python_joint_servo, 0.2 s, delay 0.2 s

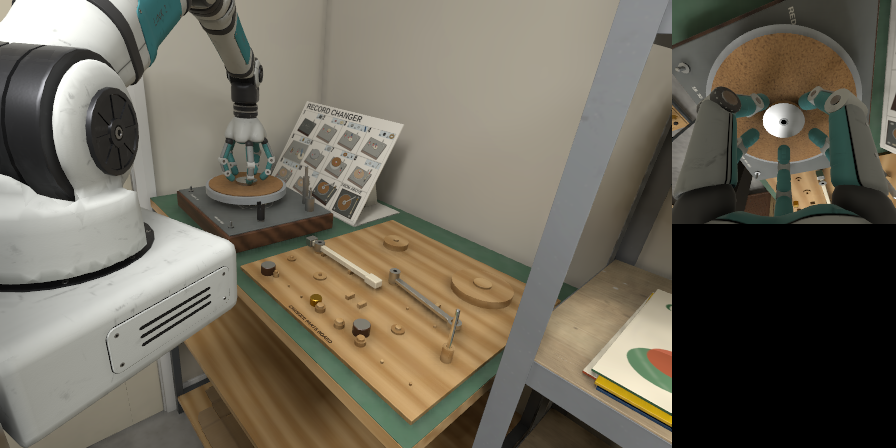R joints -29 56 62 0 62 122, 667 333 114, 0 0 -100, -5 -100 0, 67, tips 0 -41 147, 39 -13 147, 25 33 147, -25 34 147, -40 -13 147. Torso joints 755. Base. Camera -91 -349 436, 81 43 -41, 50 -86 8
arm.servo_j([-0.501, 0.984, 1.082, -0.001, 1.075, 2.123])
arm.gripper.move(0.067)
arm.move_thumb(0.000, -0.041, 0.147)
arm.move_index(0.039, -0.013, 0.147)
arm.move_middle(0.025, 0.033, 0.147)
arm.move_ring(-0.025, 0.034, 0.147)
arm.move_little(-0.040, -0.013, 0.147)
torso.move(0.755)
base.move(0.000, 0.000, 0.000)

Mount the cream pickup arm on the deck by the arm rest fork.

arm.gripper.move(0.146)
arm.move_thumb(0.000, -0.084, 0.148)
arm.move_index(0.103, -0.034, 0.137)
arm.move_middle(0.049, 0.068, 0.148)
arm.move_ring(-0.050, 0.068, 0.148)
arm.move_little(-0.103, -0.033, 0.137)
